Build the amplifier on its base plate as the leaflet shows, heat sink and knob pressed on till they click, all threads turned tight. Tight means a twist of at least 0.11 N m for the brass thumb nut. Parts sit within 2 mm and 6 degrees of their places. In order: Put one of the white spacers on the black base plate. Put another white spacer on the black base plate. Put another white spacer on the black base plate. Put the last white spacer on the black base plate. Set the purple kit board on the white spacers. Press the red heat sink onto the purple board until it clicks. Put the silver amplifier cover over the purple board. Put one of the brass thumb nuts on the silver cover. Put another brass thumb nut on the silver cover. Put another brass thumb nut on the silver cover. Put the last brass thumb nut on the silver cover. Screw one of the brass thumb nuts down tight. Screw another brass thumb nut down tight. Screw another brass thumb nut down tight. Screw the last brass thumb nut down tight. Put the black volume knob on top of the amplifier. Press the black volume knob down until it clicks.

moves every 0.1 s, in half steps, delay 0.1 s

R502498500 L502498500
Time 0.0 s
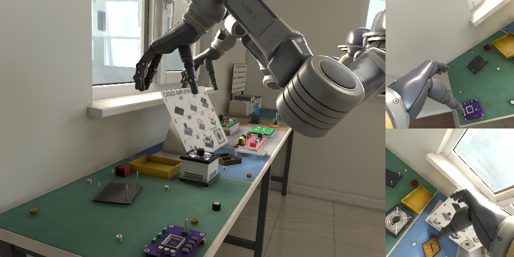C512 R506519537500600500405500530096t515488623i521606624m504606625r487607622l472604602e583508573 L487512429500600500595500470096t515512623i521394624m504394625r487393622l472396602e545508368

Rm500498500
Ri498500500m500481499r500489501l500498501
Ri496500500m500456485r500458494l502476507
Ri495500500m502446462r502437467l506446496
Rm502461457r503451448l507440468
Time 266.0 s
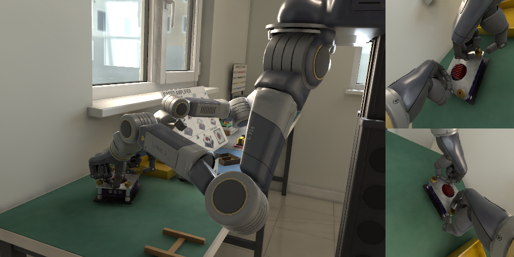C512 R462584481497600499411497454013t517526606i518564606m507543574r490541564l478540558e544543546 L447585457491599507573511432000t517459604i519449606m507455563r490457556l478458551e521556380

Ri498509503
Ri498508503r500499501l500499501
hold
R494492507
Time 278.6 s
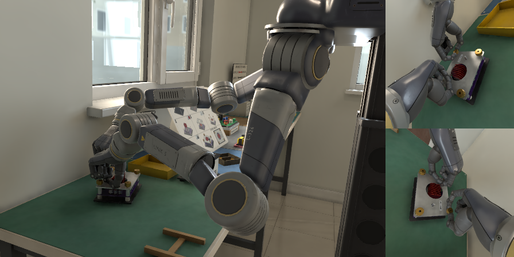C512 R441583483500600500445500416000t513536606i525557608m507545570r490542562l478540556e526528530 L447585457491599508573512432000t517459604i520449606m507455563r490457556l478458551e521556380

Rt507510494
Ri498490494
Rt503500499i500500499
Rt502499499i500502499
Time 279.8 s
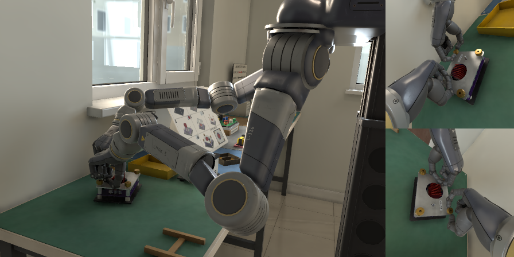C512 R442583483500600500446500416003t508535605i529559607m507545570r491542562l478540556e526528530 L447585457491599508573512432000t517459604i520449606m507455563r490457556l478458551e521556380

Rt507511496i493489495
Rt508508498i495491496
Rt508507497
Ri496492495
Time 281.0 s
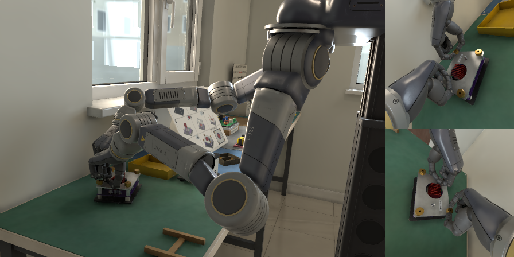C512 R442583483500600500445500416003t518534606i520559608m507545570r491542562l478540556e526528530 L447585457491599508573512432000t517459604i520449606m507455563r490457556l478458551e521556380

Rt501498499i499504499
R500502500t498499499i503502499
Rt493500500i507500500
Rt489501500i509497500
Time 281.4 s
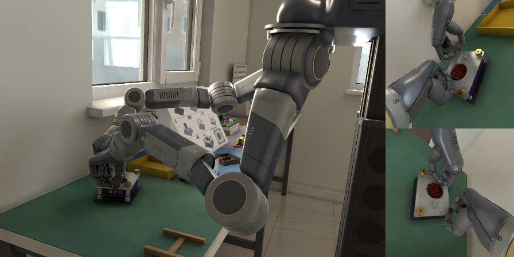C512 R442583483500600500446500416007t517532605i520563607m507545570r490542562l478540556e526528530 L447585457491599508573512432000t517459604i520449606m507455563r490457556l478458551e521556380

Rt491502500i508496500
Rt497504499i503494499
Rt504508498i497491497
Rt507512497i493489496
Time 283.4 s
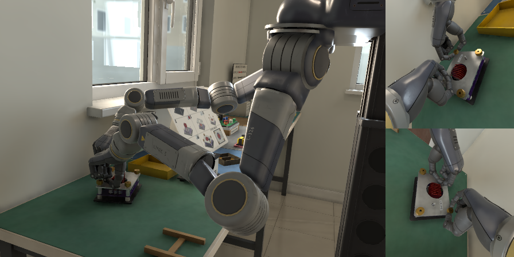C512 R442583483500600500446500416007t515532605i522563608m507545570r490542562l478540556e526528530 L447585457491599508573512432000t517459604i520449606m507455563r490457556l478458551e521556380

Rt495503500i505495500
Rt501507499i499493498
Rt506511497i494489496
Rt507511496i493489495
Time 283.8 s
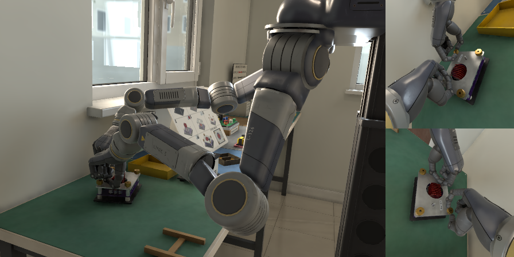C512 R442583483500600500446500416000t509537605i528557607m507545570r490542562l478540556e526528530 L447585457491599508573512432000t517459604i520449606m507455563r490457556l478458551e521556380

Rt508507497i495491495
Ri497492495
Rt508508496i497492495
Rt507508495i495491494
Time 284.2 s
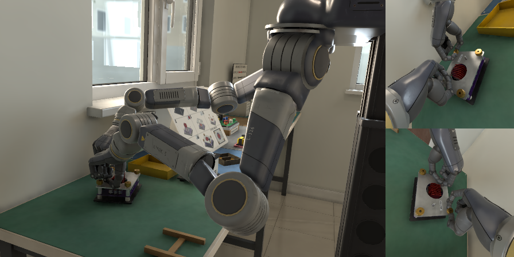C512 R442583483500600500445500416000t512537606i526557608m507545570r490542562l478540556e526528530 L447585457491599508573512432000t517459604i520449606m507455563r490457556l478458551e521556380

Rt508509495
Ri497490494
Rt507510494
Rt506511494
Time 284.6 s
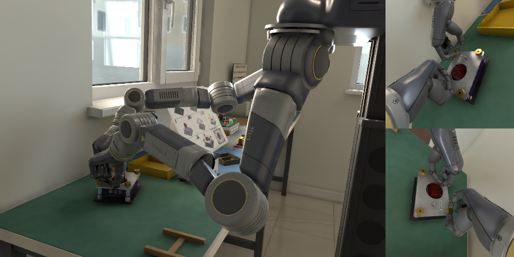C512 R442583483500600500446500416002t516535606i519559608m507545570r490542562l478540556e526528530 L447585457491599508573512432000t517459604i520449606m507455563r490457556l478458551e521556380

Ri502490495
Rt501499499i500502499
Rt501498499i499505499
Rt500498499i499504499
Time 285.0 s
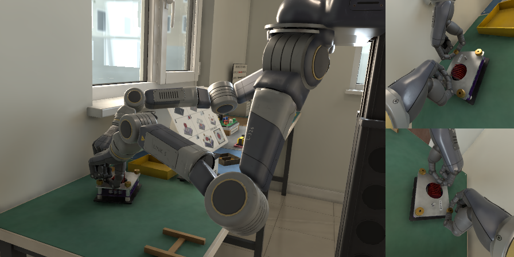C512 R442583483500600500445500416004t519533606i519561608m507545570r490542562l478540556e526528530 L447585457491599508573512432000t517459604i520449606m507455563r490457556l478458551e521556380

Rt496499500i503502500
Rt492500500i508499500
Rt489502500i510496500
Rt492503500i507495500
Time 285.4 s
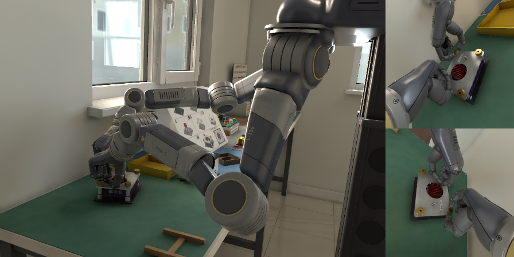C512 R442583483500600500446500416007t513532605i524563607m507545570r491542562l478540556e526528530 L447585457491599508573512432000t517459604i520449606m507455563r490457556l478458551e521556380

Rt498505500i501494499
Rt504509498i495491497
Rt507511496i493489495
Rt508508497i495491496
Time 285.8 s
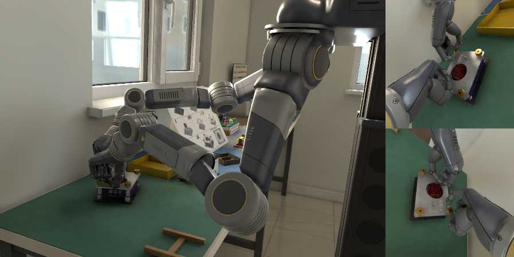C512 R442583483500600500446500416000t509537605i527557607m507545570r490542562l478540556e526528530 L447585457491599508573512432000t517459604i520449606m507455563r490457556l478458551e521556380

hold
Rt508507496
Ri496491494
Rt508508495i495491494
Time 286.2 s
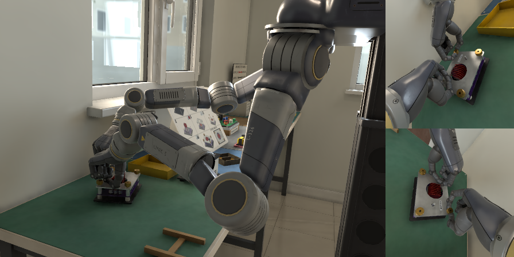C512 R442583483500600500445500416000t512537606i526557608m507545570r490542562l478540556e526528530 L447585457491599508573512432000t517459604i520449606m507455563r490457556l478458551e521556380

hold
Rt508510494
hold
Rt506511494
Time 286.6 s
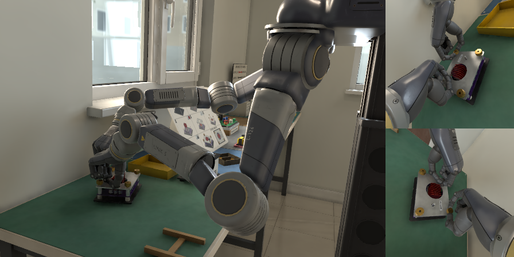C512 R442583483500600500446500416002t516535606i521558608m507545570r490542562l478540556e526528530 L447585457491599508573512432000t517459604i520449606m507455563r490457556l478458551e521556380

Rt502499500i497501500
Rt503498499i497504499
Rt502497499i498504499
Rt499498499i502503499
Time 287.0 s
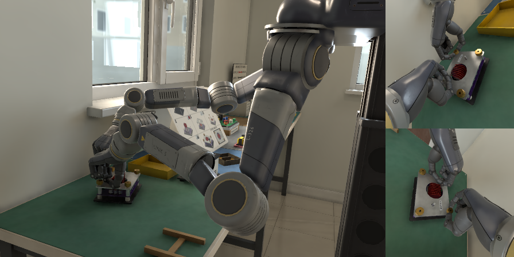C512 R442583483500600500446500416005t519533606i518562608m507545570r491542562l478540556e526528530 L447585457491599508573512432000t517459604i520449606m507455563r490457556l478458551e521556380

Rt493500500i506500500
Rt490502500i509497500
Rt490503500i508496500
Rt495504500i503495500
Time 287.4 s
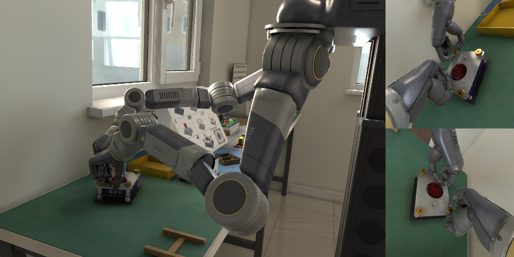C512 R442583483500600500446500416005t511533605i526561607m507545570r490542562l478540556e526528530 L447585457491599508573512432000t517459604i520449606m507455563r490457556l478458551e521556380

Rt502507499i497492498
Rt507511497i494489496
Rt509508497i495490495
hold
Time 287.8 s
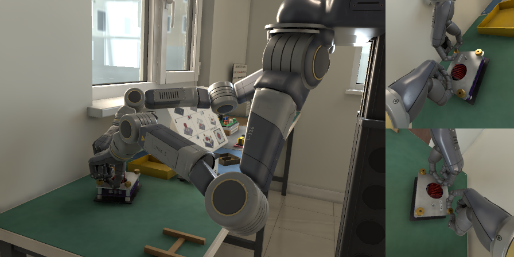C512 R442583483500600500446500416000t509538605i526556607m507545570r490542562l478540556e526528530 L447585457491599508573512432000t517459604i520449606m507455563r490457556l478458551e521556380

Ri495492495
Rt507507496
Rt508508495i494492494
Ri495491494
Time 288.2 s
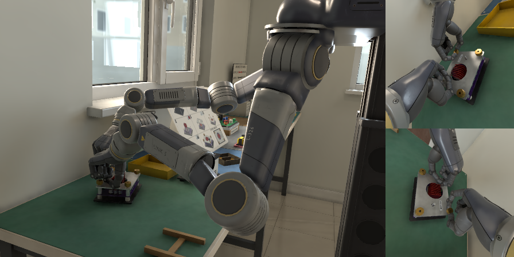C512 R442583483500600500446500416000t513536606i525557608m507545570r490542562l478540556e526528530 L447585457491599508573512432000t517459604i520449606m507455563r490457556l478458551e521556380

Rt508509494
Rt507510494i498490494
Ri499490495
Rt502499500i499500500
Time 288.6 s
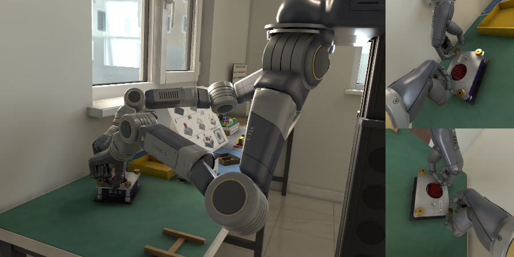C512 R442583483500600500446500416002t518535606i518559608m507545570r490542562l478540556e526528530 L447585457491599508573512432000t517459604i520449606m507455563r490457556l478458551e521556380

Ri500502500
Rt501498499i500504499
Rt499498499
Rt495499500i504501500
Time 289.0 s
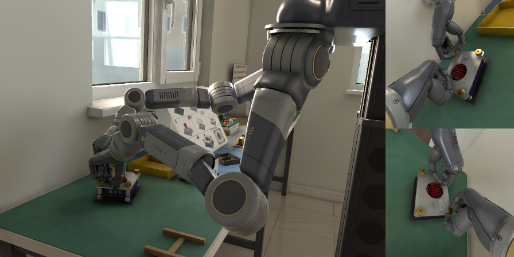C512 R442583483500600500446500416007t519532605i518563607m507545570r491542562l478540556e526528530 L447585457491599508573512432000t517459604i520449606m507455563r490457556l478458551e521556380

Rt491501500i508499500
Rt490502500i510496500
Rt493503500i506495500
Rt500506499i500493498
